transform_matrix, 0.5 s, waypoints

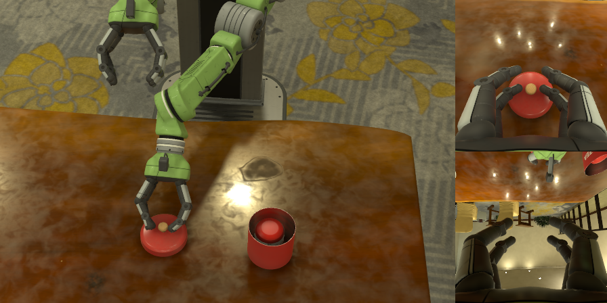R 734 -106 359, 82 4 -58, -5 100 0, 59, tips 18 -37 146, 18 37 146, -18 37 147, -18 -37 146. L 857 -50 58, 81 -4 -59, -5 -100 0, 31, tips 18 24 147, 18 -23 146, -18 -23 146, -18 23 146. Camera 1721 141 1317, -65 -4 -76, -8 100 1
right matrix: -0.576 -0.048 0.816 0.734 -0.024 0.999 0.042 -0.106 -0.817 0.005 -0.576 0.359; gripper: 0.059; thumb: 0.018 -0.037 0.146; index: 0.018 0.037 0.146; middle: -0.018 0.037 0.147; ring: -0.018 -0.037 0.146
left matrix: 0.590 -0.047 0.806 0.857 -0.028 -0.999 -0.038 -0.050 0.807 0.000 -0.591 0.058; gripper: 0.031; thumb: 0.018 0.024 0.147; index: 0.018 -0.023 0.146; middle: -0.018 -0.023 0.146; ring: -0.018 0.023 0.146

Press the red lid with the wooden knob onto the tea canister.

right matrix: -0.576 -0.048 0.816 0.735 -0.024 0.999 0.041 -0.106 -0.817 0.004 -0.576 0.359; thumb: 0.018 -0.038 0.146; index: 0.018 0.038 0.146; ring: -0.018 -0.037 0.147
left matrix: 0.590 -0.047 0.806 0.858 -0.028 -0.999 -0.038 -0.050 0.807 0.000 -0.591 0.056; gripper: 0.010; thumb: 0.018 0.014 0.146; index: 0.018 -0.013 0.146; middle: -0.018 -0.013 0.146; ring: -0.018 0.014 0.145
